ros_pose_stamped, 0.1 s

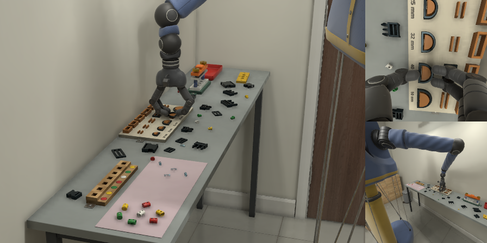R 556 -613 19, -3 2 -100, 94 -34 -4, 24, tips 0 -25 159, 15 21 160, -15 21 160. Base. Camera 648 1337 722, -6 -93 -35, -100 6 1
pose: {position: {x: 0.5558, y: -0.6131, z: 0.0192}, orientation: {x: -0.820, y: -0.572, z: 0.008, w: 0.016}}
gripper: {position: 0.0239}
thumb: {thumb_x: 0.0000, thumb_y: -0.0254, thumb_z: 0.1591}
index: {index_x: 0.0152, index_y: 0.0208, index_z: 0.1601}
middle: {middle_x: -0.0152, middle_y: 0.0212, middle_z: 0.1600}
base: {forward: 0.0000, left: 0.0000, turn_left: 0.000}

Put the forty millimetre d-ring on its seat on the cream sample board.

pose: {position: {x: 0.5559, y: -0.6130, z: 0.0154}, orientation: {x: -0.820, y: -0.572, z: 0.008, w: 0.015}}
gripper: {position: 0.0089}
thumb: {thumb_x: 0.0000, thumb_y: -0.0189, thumb_z: 0.1562}
index: {index_x: 0.0152, index_y: 0.0163, index_z: 0.1578}
middle: {middle_x: -0.0152, middle_y: 0.0168, middle_z: 0.1585}
